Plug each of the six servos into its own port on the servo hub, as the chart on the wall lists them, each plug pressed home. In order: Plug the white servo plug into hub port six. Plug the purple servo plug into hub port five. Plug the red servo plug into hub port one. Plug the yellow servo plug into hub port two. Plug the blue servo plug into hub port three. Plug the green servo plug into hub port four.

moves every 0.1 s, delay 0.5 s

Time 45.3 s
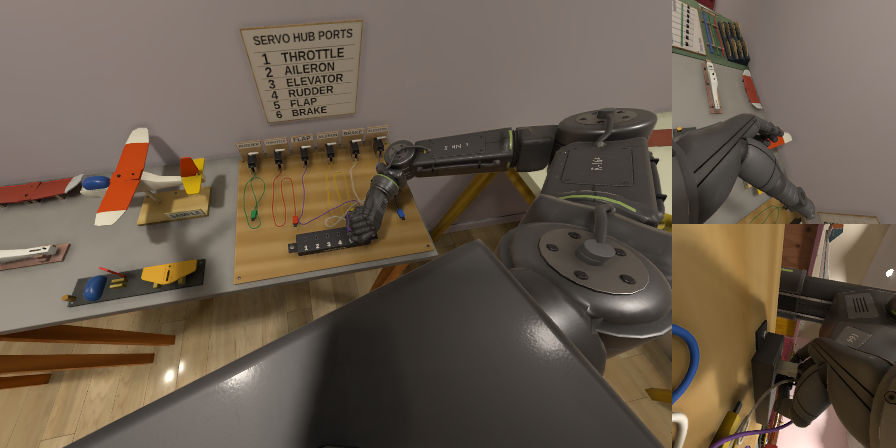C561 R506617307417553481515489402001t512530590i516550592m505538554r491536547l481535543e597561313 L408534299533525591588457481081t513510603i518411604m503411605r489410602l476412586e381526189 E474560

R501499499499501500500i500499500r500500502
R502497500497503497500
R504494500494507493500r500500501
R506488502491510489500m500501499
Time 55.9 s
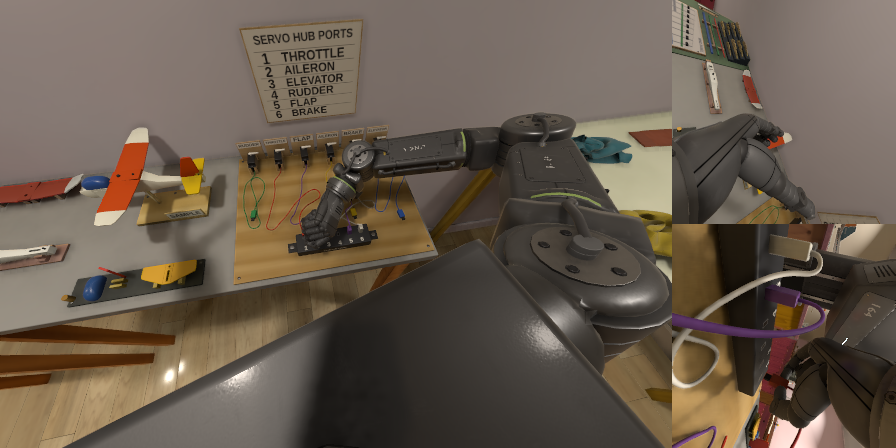C561 R481612301415549482519496402003t514526591i516547592m505538553r492536547l482535543e582569322 L408534299533525591588457481081t513510603i518411604m503411605r489410602l476412586e381525189 E474560

R499502499501499512500
R499503499501499512500
R500504499
R500504499
R500504499500500501500
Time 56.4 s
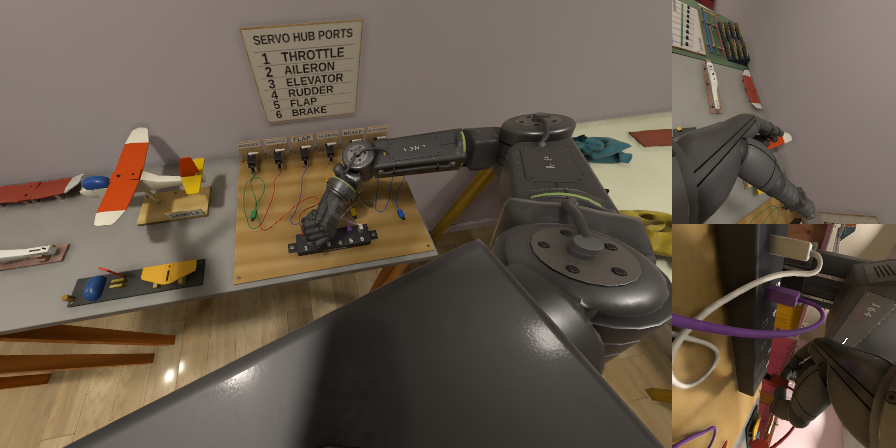C561 R481612301415549482519495402003t514526591i516547592m505538553r492536547l482535543e582569322 L408534299533525591588457481081t513510603i518411604m503411605r489410602l476412586e381525189 E474560

hold
hold
hold
Ri501492495
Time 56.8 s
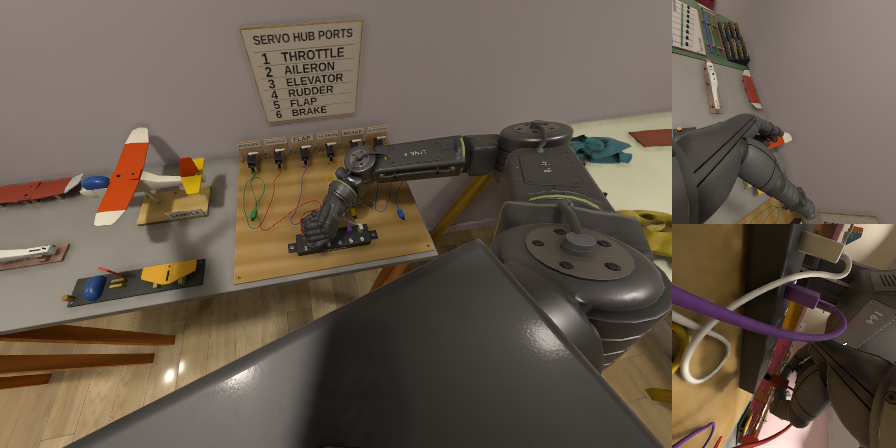C561 R480613301410539481520498402003t514526591i516547592m505538553r492536547l482535543e583572320 L408534299533525591588457481081t513510603i518411604m503411605r489410602l476412586e381525189 E474560

Rt502511495i501490494
Rt502512494i502489493
R501500499t502511495i502491494
R501500499498501497500t503516492i503486491
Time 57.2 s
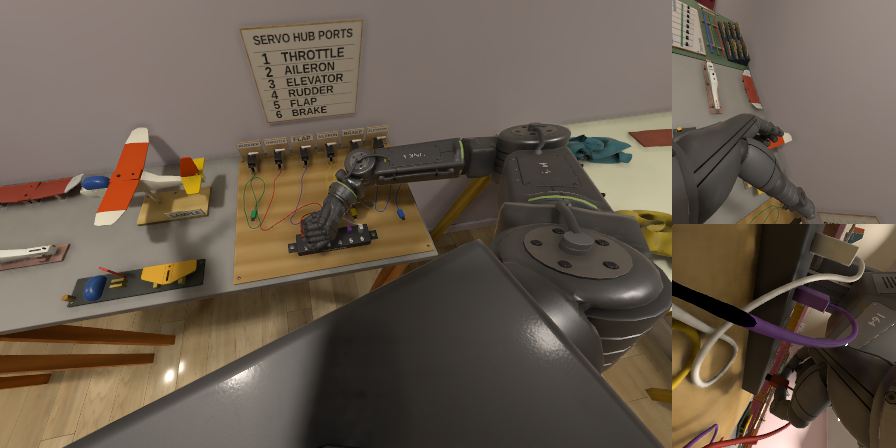C561 R480613301410539481520498402003t514526591i516547592m505538553r492536547l482535543e583572320 L408534299533525591588457481081t513510603i518411604m503411605r489410602l476412586e381526189 E474560

R501501500495502492500t504519489i504483488
R501502500492503487500t504522487i504481486e493493506
R500503500491503484500t504523485i505480484
R501505499492503485500
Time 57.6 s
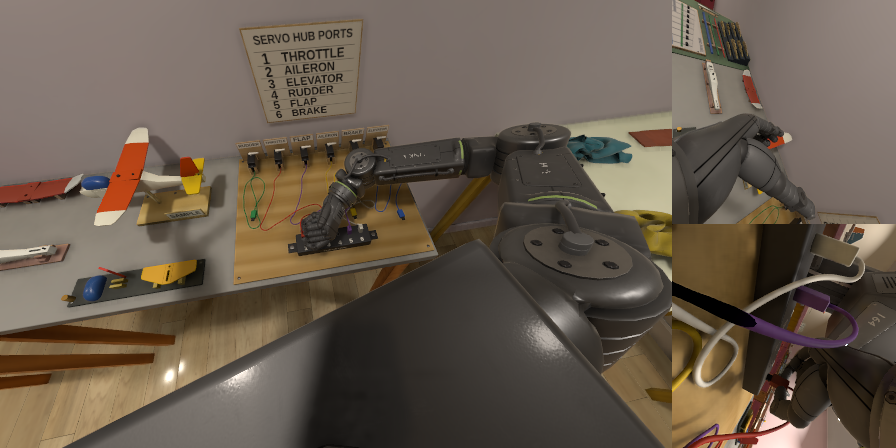C561 R480614301410539481520498402003t514526591i515547592m505538553r492536547l482535543e583572320 L408534299533525591588457481081t513510603i518411604m503411605r489410602l476412586e381525189 E474560

R501505499494502489500t505523485
R501507499
R501507499
R501506499
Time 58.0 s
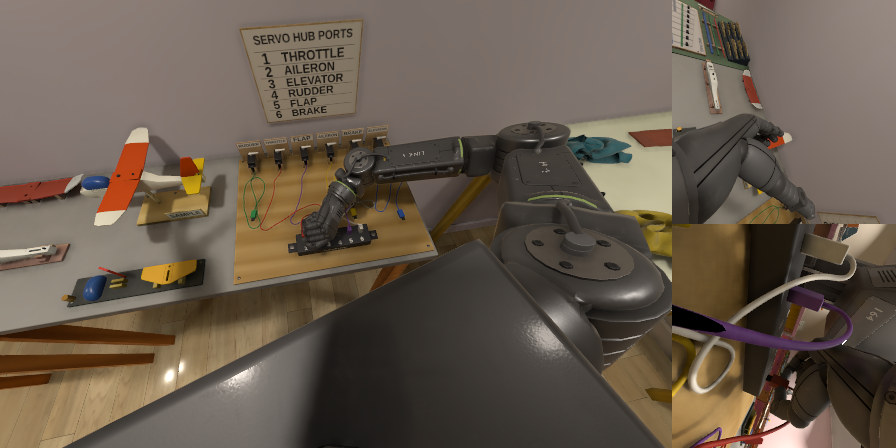C561 R480614301412544481518493402003t514526591i515547592m505538553r492536547l482535543e582571321 L408534299533525591588457481081t513510603i518411604m503411605r489410602l476412586e381525189 E474560

R501506499
hold
hold
Rt507521487i505479482
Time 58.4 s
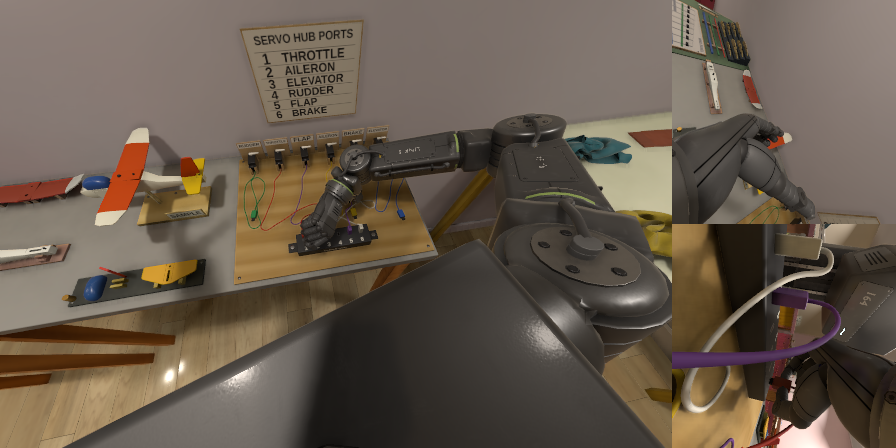C561 R481615302418554480514484402003t512527591i515548592m505538553r492536547l482535543e580570323 L408534299533525591588457481081t513510603i518411604m503411605r489410602l476412586e381526189 E474560

hold
hold
R502502499
R502501499t506516491i504483488
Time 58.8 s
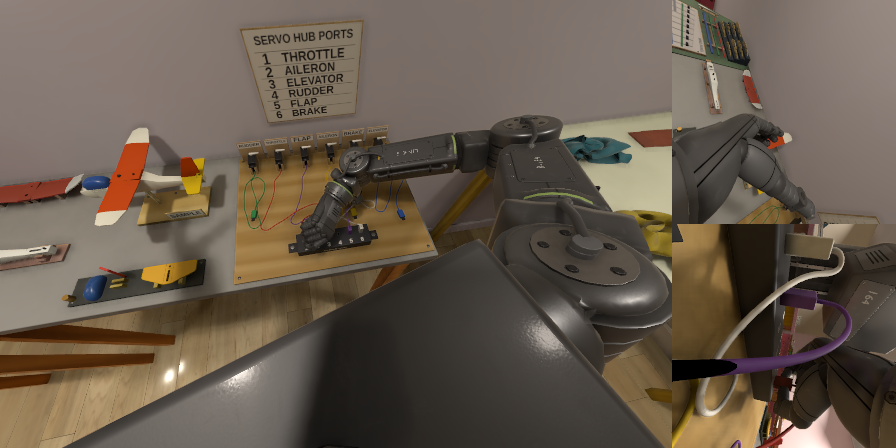C561 R480617302419554480513483402002t511528590i515548593m505538553r492536547l482535543e580570323 L408534299533525591588457481081t513510603i518411604m503411605r489410602l476412586e381526189 E474560

Rt502506498i501493497
Rt500499500i500501500
hold
R501500499t501498500i500502500
Rt501497500i500502500
Rt500494500i499507499m500500502r500499501l500500501
Rt501491500i499510499m500499505r500498503l500499503
Rt502495500i499508499m500500505r500499505
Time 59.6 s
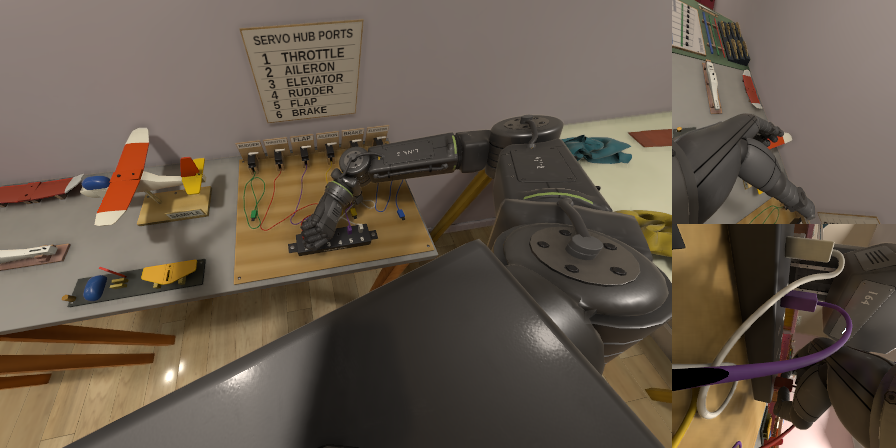C561 R481617302419555479513483402004t510527590i515549593m505538553r492536547l482535543e580570323 L408534299533525591588457481081t513510603i518411604m503411605r489410602l476412586e381526189 E474560

Rt503499500i500504499m500500505l501499504
R501499500499500499500m500500505r500500502l500500503
R503497500497503496500r500500502
R506494501495506492500i500499500l500500501
